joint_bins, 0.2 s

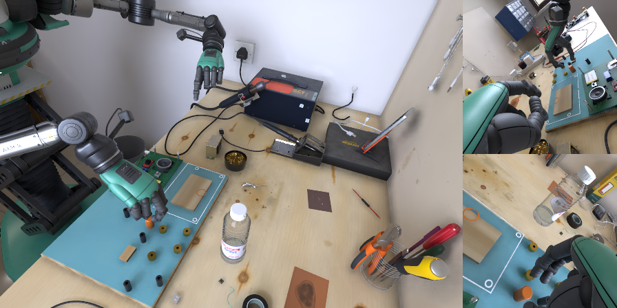R joints 58 27 -49 86 28 -74 39, 635 -116 69, 0 -1 -100, 100 5 0, 30, tips 15 24 124, 23 69 125, 7 69 125, -10 40 66, -22 40 60. L joints 69 61 -58 80 126 -61 -67, 577 248 169, 14 -33 -93, -34 87 -36, 0, tips 32 -78 95, 29 -110 121, 6 -41 64, -10 -37 59, -22 -37 54. Torso joints 217. Base. Camera 926 -399 558, -27 72 -64, 91 41 7

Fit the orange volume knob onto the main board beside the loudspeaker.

125 127 127 125 126 133 128 80 128 128 128 128 128 128 128 128 128 128 128 128 128 128 128 128 128 128 128 128 128 128 0 128 128 128 128 128 128 128 128 128 128 128 128 128 128 128 128 128 128 128
